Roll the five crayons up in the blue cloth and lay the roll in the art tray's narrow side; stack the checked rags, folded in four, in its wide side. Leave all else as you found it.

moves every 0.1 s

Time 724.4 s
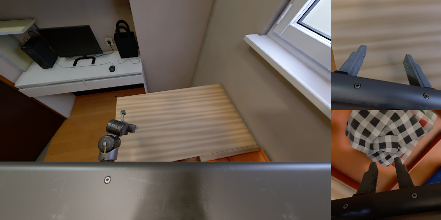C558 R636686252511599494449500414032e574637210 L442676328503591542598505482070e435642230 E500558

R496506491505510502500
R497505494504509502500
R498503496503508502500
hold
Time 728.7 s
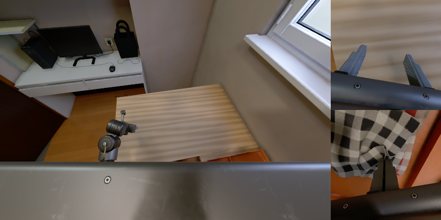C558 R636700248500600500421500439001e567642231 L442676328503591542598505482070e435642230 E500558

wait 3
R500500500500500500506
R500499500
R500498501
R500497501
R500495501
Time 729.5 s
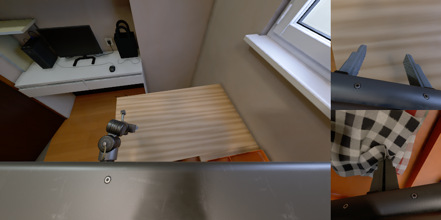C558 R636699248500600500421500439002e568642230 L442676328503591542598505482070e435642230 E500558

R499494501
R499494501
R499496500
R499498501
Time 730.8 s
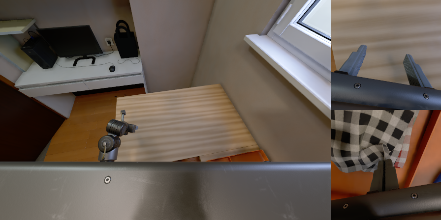C558 R635696250500600500415500447002e570641225 L442676328503591542598505482070e434642230 E500558

R497498508500510500500e505499495
R497498509500510500500
R497499508500510500500
R498500507500509500500
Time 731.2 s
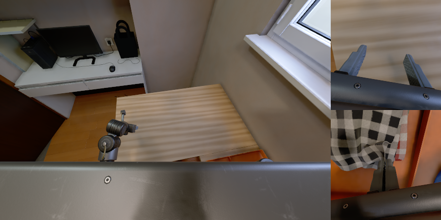C558 R633695254500600500409500459002e572641223 L442676328503591542598505482070e435642230 E500558

R499501507500509500500
R499502507500508500500
R499503507500508500500
R499504507500508500500e495502510
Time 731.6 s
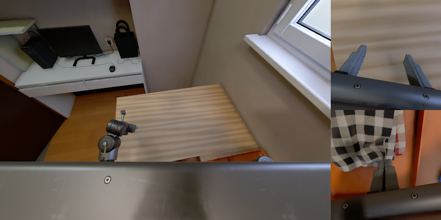C558 R633696256500600500405500470002e573641225 L442676328503591542598505482070e435642230 E500558

R499505507500508500500e494502511
R499505506501507500500e495502510
R499504505500506500500e498502507
R499503504500506500500e499501505
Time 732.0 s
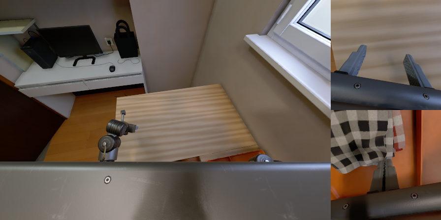C558 R633698259500600500402500480002e571641228 L442676328503591542598505482070e435642230 E500558

R500502503500505500500e500500504
Re500500503
hold
hold
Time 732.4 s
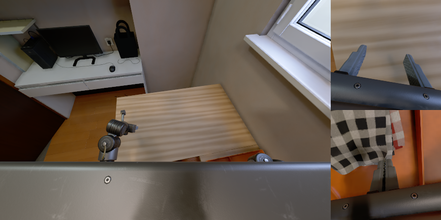C558 R633699260500600500401500484002e571642230 L442676328503591542598505482070e434642230 E500558

R499502500500501500500
R499505501
R499507503500502500500
R499507504
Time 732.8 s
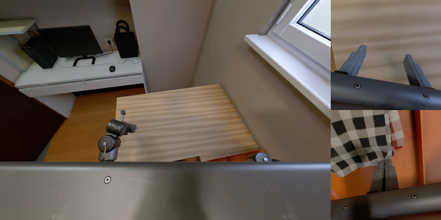C558 R632700260500600500401500486002e570642232 L442676328503591542598505482070e434642230 E500558

R499506504500502499500
R499505502
R499503501500501500500
hold
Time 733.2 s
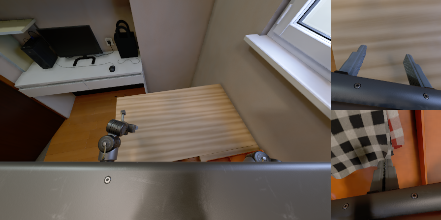C558 R632703261500600500401500488002e568642236 L442676328503591542598505482070e435642230 E500558

hold
R500500500
hold
R500500500500500500510
R499500500500500500507
R498500500500500500512
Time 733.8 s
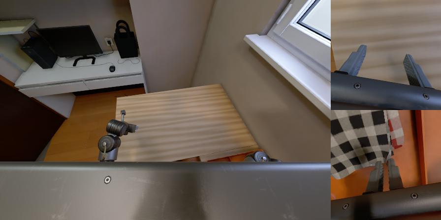C558 R632703261500600500401500488012e568642236 L442676328503591542598505482070e435642230 E500558

R497500500
R496500500500500500512
R496500499
R497499499500500500514
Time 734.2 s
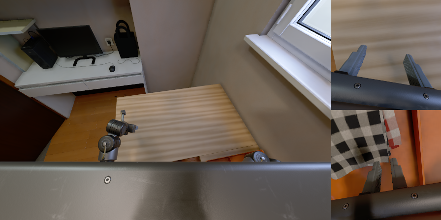C558 R631703261500600500401500488024e567642235 L442676328503591542598505482070e435642230 E500558

R498496500500500499500
R498491502500499499500
R498485503500499499500
R498480504501498499504
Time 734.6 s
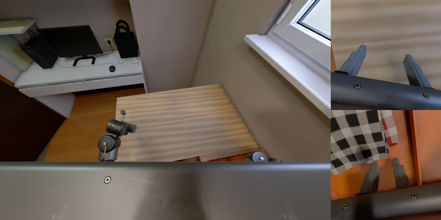C558 R630699262501600500401501487026e569642229 L442676328503591542598505482070e435642230 E500558

R497479505501498498500
R496480506501498498504
R494483508501497498500
R492485511502496498503
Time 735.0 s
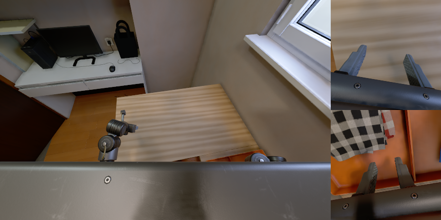C558 R628691264504600501401505484034e575639218 L442676328503591542598505482070e434642230 E500558

R490486514502495498500
R487486517502495498503
R484487520503495497500
R482487521503494497504
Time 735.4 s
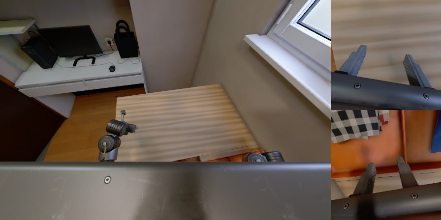C558 R624686270507600504403508478040e579638213 L442676328503591542598505482070e435642230 E500558

R482488522503494497500
R483489521502494497503
R485491518502495498500
R487492516502495498503
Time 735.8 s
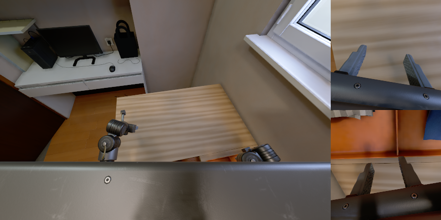C558 R616681279512599508406514470047e584636210 L442676328503591542598505482070e435642230 E500558

R490494513503496498500
R493496508502497499500
R496498504501498500500
hold
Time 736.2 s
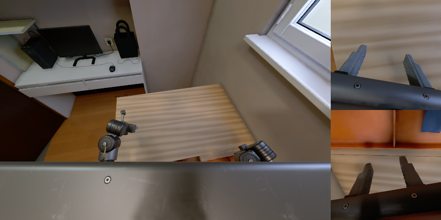C558 R613679283513598511408516466050e586635210 L442676328503591542598505482070e435642230 E500558

hold
hold
R498500501500496499503
R495500503499491499506
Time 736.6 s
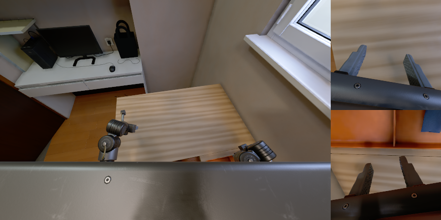C558 R613680283513598512408517464050e586635210 L442676328503591542598505482070e434642230 E500558

R490500505499487499500
R486500507499485499503
R482500509498484499500
R480500510498483499500
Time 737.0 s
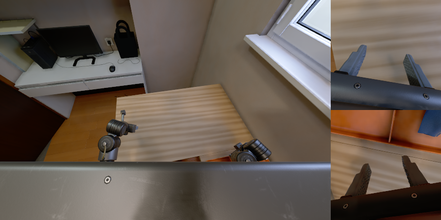C558 R608680286512598512418517446059e587635210 L442676328503591542598505482070e435642230 E500558

R477501512498482499500
R474501513498481499505
R472501514498480499500
R471501514498480500503
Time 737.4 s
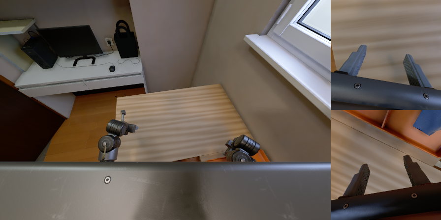C558 R599680290511599512433516428064e591635212 L442676328503591542598505482070e434642230 E500558

R472500513498480500500
R472500512498480499503
R473501511499481499500
R474501509499482500500
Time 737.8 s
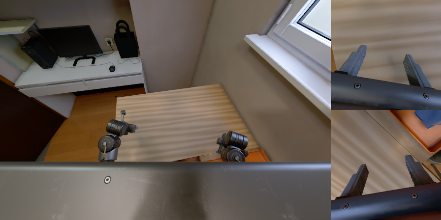C558 R586680296509599512459515410070e593635217 L442676328503591542598505482070e434642230 E500558

R474501508499482500500
R473500508499481499503
R472501507499481499500
R470501507499480499500
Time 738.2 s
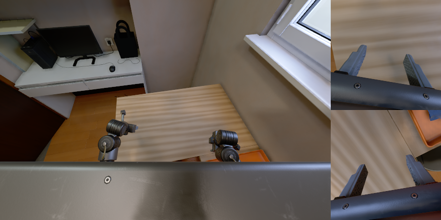C558 R575681299507599513484514402073e594636221 L442676328503591542598505482070e435642230 E500558

R470501507500480500500
R469501507500480500503
R468501506500480500500
R468500506500480499500
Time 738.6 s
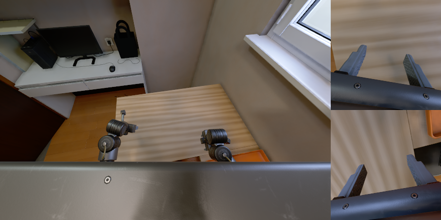C558 R563681302504599514513513402076e592638226 L442676328503591542598505482070e434642230 E500558

R471500505500481499500
R474501505499482499503
R477501504499484500500
R481500503500485500500
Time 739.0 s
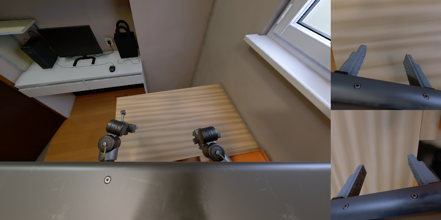C558 R552682304502599514537512408079e589639231 L442676328503591542598505482070e434642230 E500558

R487500501500487500500
R491500501500489500500
R495500500500493500500
hold
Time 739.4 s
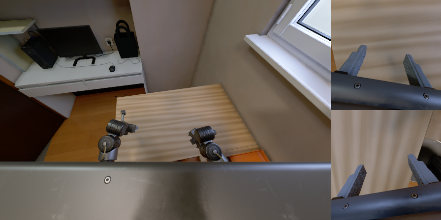C558 R548682305500599514551512415079e586640232 L442676328503591542598505482070e435642230 E500558

hold
hold
hold
Re490502494
Re482503489
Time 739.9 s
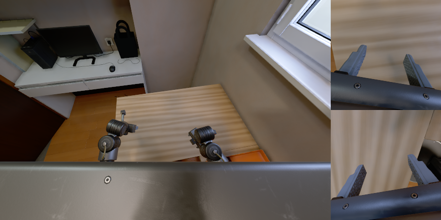C558 R548682305500599514552512415079e585640231 L442676328503591542598505482070e435642230 E500558

R500500500e478502488
Re478501490
Re478501491
Re480501493
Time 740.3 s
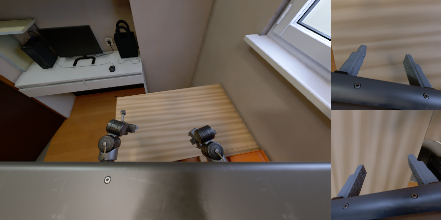C558 R548682305500599514551512415079e576641226 L442676328503591542598505482070e435642230 E500558

hold
hold
hold
B500500498
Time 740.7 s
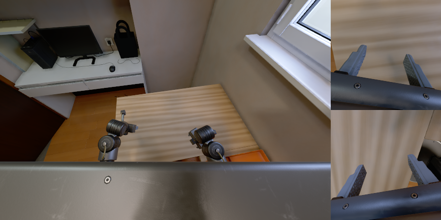C558 R548682305500599514551512415079e573641225 L442676328503591542598505482070e435642230 E500558

B498500491
B494500479
B491500467
R501500498500500500500 L501499499 B488500455
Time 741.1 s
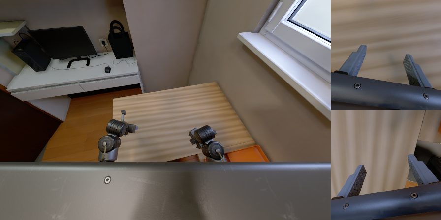C558 R548682305501599514551512415079e573641224 L442676328503591542598505482070e435642229 E500558

L502499499 B485501445
R501500499 B483501437
B481501431
B480501427
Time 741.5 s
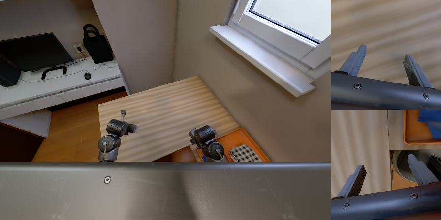C558 R548682305501599514551512415079e573641222 L443676328503591542598505482070e434642231 E500558

L500500500 B479502423
B479502421
B479502423
R500500500 B480502426
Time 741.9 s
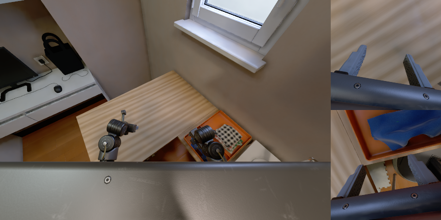C558 R548682305500599514551512415079e573641225 L443676328503591542598505482070e433642230 E500558

B482501432
B483501439
L499500500 B485501447
B488501455
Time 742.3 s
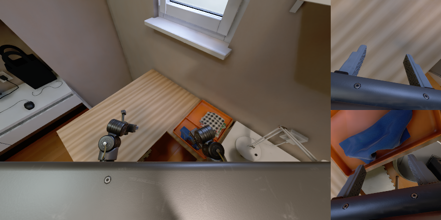C558 R548682305500599514551512415079e573641225 L443676328503591542598505482070e434642230 E500558

B491501467
R499500501 B494501479
B497500491
L498500500 B498500492
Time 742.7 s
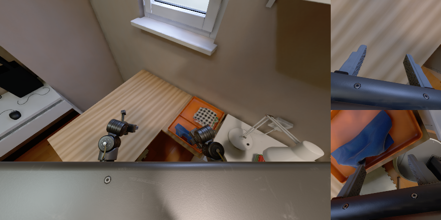C558 R548682305500599514551512415079e573641225 L443675328503591542598505482070e434642231 E500558

R499500501 B495501482
R500500500 L501500500 B491501466
B487501453
R502499498 L502499498501500500500 B483501443
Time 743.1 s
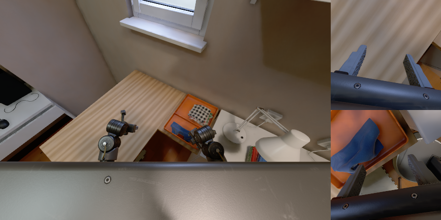C558 R548682305501599514551512415079e573641225 L443676328503591542598505482070e434642230 E500558

B480502434
R500500499 B480502429
R500500499 L500499500 B480502429
B480502431
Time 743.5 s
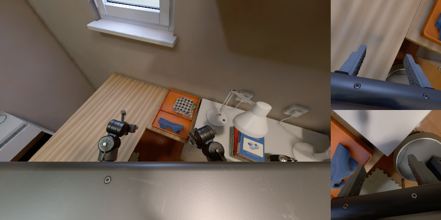C558 R548682305500599514551512415079e573641225 L443676328503591542598505482070e434642230 E500558

B481502435
B483501443
B486501452
L498501500 B490501464
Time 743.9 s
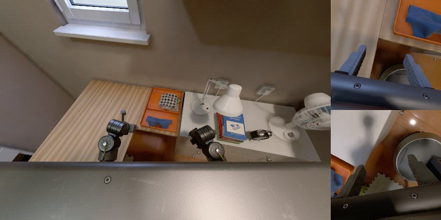C558 R548682305500599514551512415079e573641225 L443675329503591542598505482070e433642231 E500558

R499500501 B494501478
L499501501 B498501490
R499500502 B501501490
L499500500 B501501479
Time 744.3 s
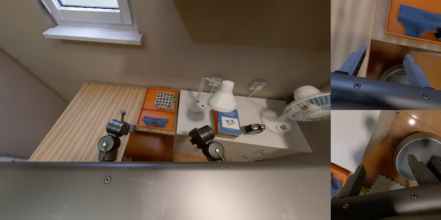C558 R548682305500599514551512415079e573641225 L442676328503591542598505482070e434642230 E500558

L500500500 B500501465
L502499500 B500501454
R502500498 B500501445
B500501437
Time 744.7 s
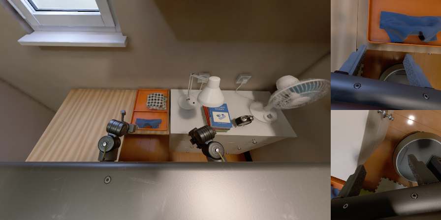C558 R548682305501599514551512415079e573641223 L443675328503591542598505482070e434642231 E500558

B500501430
B500501426
L501500500 B501501423
B501501424
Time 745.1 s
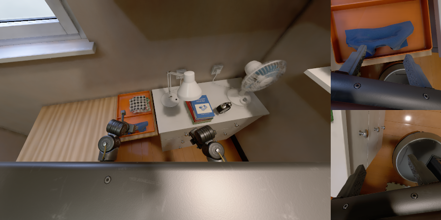C558 R548682305501599514551512415079e573641225 L443676328503591542598505482070e434642230 E500558

B501501425
B500501430
B501501435
B501501444
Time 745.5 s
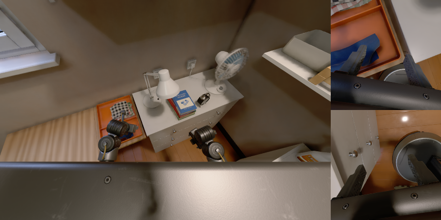C558 R548682305500599514551512415079e573641225 L443676328503591542598505482070e434642230 E500558

L499500500 B501501454
B501501464
R499500500 L499500499 B501501477
L499500499 B501501489
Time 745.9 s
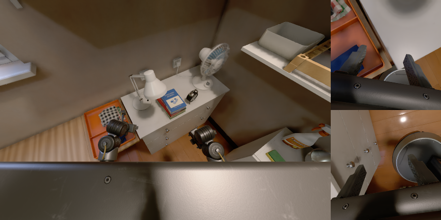C558 R548682305500599514551512415079e573641225 L442676328503591542598505482070e434642230 E500558

hold
hold
hold
L500500500
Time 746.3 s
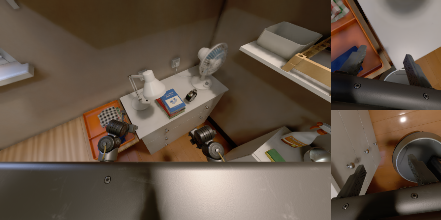C558 R548682305501599514551512415079e573641225 L442676328503591542598505482070e434642230 E500558

hold
hold
L499500502501500499500 B500500500
L498499506503501499500
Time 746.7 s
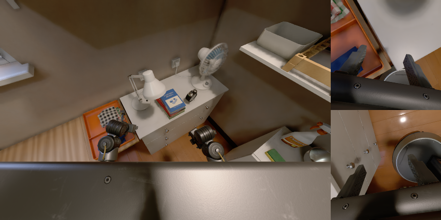C558 R548682305501599514551512415079e573641225 L442676329504590543598504482070e436642230 E500558

L497498511504501498500
L495497516505501498497
L495498519506502498500
L494497521506502498497
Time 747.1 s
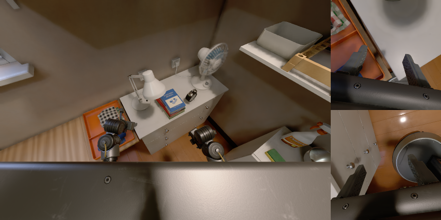C558 R548682305500599514551512415079e573641225 L441675334507587549598503480067e446641233 E500558

L495498514504501499500e505500512
Le482502504
Le471503499
L499500500e475502501
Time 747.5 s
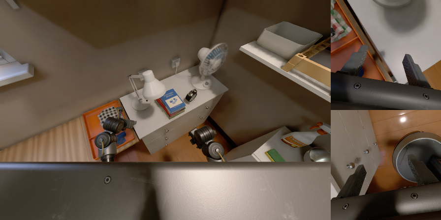C558 R548682305501599514551512415079e573641225 L439674338508585552598503480067e444642236 E500558

L498500509502501499500e481502508
L495498520505501497500e488501515
L494497527507502497500e494500519
L493497528507502497500e494500518
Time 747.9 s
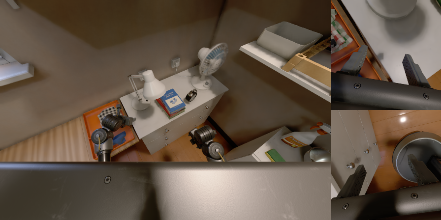C558 R548682305500599514551512415079e573641225 L437674346512581557598501478067e437642241 E500558

L493498526507502497500e493500516
L494498524506502497500
L497499524506503498500
L499501525506504498497
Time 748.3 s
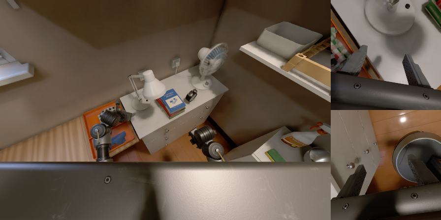C558 R548682305501599514551512415079e573641225 L436673355516576563597500475067e435642248 E500558

L501503527505506498500
L503504529505506498500
L505506531505506498500
L506508531506506498500
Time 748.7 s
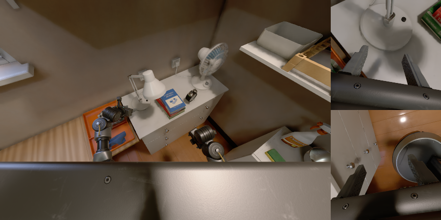C558 R548682305501599514551512415079e573641225 L437675368525570567594499466064e431641257 E500558

L507508530506506498500
L508508529505506498500
L508507525504505499500
L507506522504505499497
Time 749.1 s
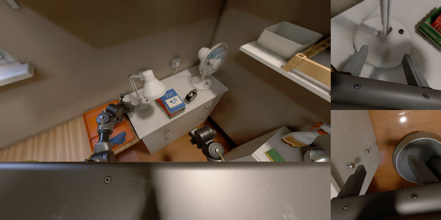C558 R548682305501599514551512415079e573641225 L440679379532565569591500459064e428638266 E500558

L505504515504504499497
L503502510504503499500
L502501505502502499500
hold
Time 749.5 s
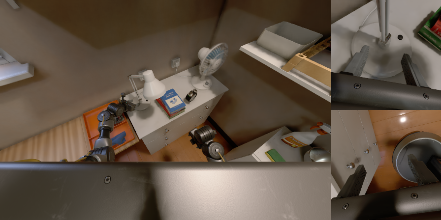C558 R548682305501599514551512415079e573641225 L441680384535562570589500455061e426636271 E500558

hold
hold
L501502501
L502504504
L504506507
